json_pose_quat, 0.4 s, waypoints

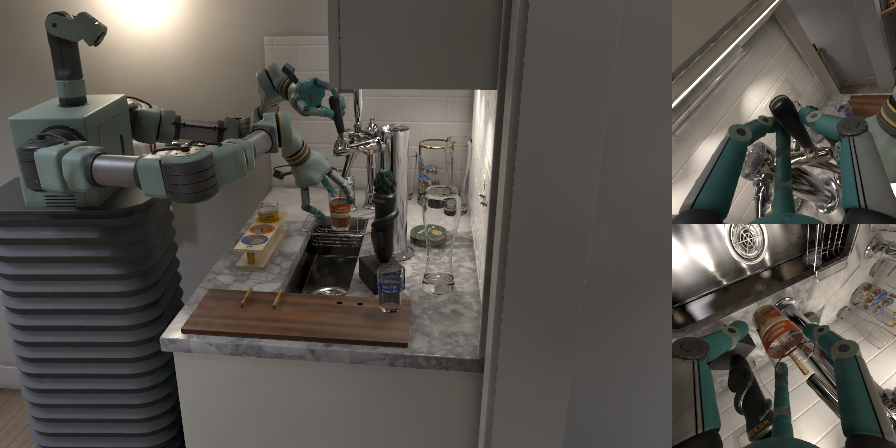R 632 -34 173, 49 37 -79, 62 49 61, 67, tips 0 -53 147, 32 15 153, -33 14 153. L 643 -19 385, 69 -70 -16, -72 -67 -18, 14, tips 0 27 147, 5 -6 146, -9 -6 144. Base. Camera 681 -1472 678, -3 93 -37, 100 3 -2
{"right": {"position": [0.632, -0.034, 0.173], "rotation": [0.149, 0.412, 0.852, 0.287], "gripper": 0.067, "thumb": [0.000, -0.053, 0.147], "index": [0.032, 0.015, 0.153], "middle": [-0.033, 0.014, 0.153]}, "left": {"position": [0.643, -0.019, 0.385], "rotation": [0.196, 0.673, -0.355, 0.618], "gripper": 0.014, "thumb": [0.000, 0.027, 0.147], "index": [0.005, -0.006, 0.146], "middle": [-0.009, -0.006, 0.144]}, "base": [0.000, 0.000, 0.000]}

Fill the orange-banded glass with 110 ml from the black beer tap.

{"right": {"position": [0.631, -0.034, 0.174], "rotation": [0.149, 0.412, 0.851, 0.288], "gripper": 0.052, "index": [0.019, 0.013, 0.150], "middle": [-0.020, 0.012, 0.151]}, "left": {"position": [0.642, -0.019, 0.385], "rotation": [0.197, 0.674, -0.353, 0.619], "gripper": 0.000, "thumb": [0.000, 0.006, 0.138], "index": [-0.004, 0.013, 0.135], "middle": [-0.007, 0.006, 0.140]}}
